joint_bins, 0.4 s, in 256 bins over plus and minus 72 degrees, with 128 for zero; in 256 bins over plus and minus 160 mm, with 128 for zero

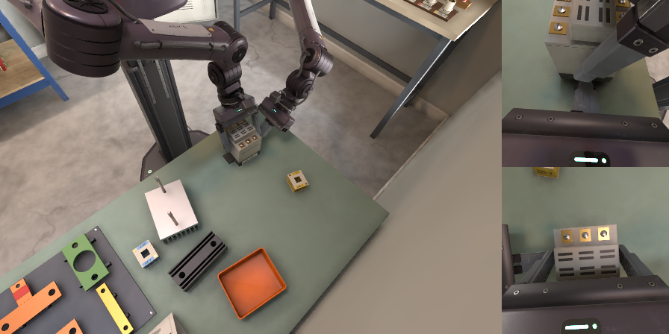R joints 86 -8 -117 91 -67 -27 8, 412 89 928, 39 1 -92, 3 -100 1, 98. L joints 17 51 -40 92 -60 6 -167, 408 148 881, 3 -72 -70, -100 -3 -1, 0. Torso joints 850. Base. Camera 782 -180 1568, -38 32 -87, 58 81 4

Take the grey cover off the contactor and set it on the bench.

128 128 128 128 128 129 128 162 128 128 128 127 128 128 128 0 128 128 128 128
